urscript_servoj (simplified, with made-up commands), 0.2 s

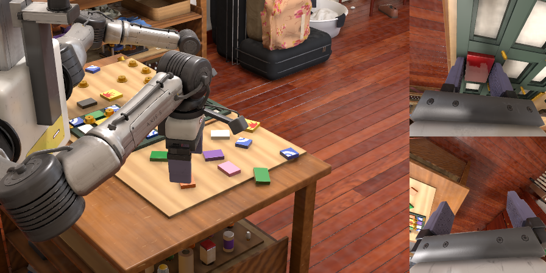R joints 114 45 -87 107 112 -103 65, 460 -203 359, 0 0 -100, 0 -100 0, 94. L joints 109 104 -122 81 88 -76 -62, 263 750 36, 0 0 -100, -65 -76 0, 46. Torso joints 229. Base. Camera 684 -1209 991, -16 86 -49, 98 18 -1
right: servoj([1.9871, 0.7812, -1.5228, 1.8677, 1.9613, -1.8027, 1.1402])
right: rq_move(0)
left: servoj([1.9030, 1.8203, -2.1307, 1.4112, 1.5281, -1.3247, -1.0844])
left: rq_move(130)
set_torso([0.229])
set_base([0.000, 0.000, 0.0000])

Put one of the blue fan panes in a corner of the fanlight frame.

left: servoj([1.9030, 1.8245, -2.1137, 1.4159, 1.5236, -1.3407, -1.0841])
left: rq_move(108)
set_base([0.000, 0.000, 0.0004])
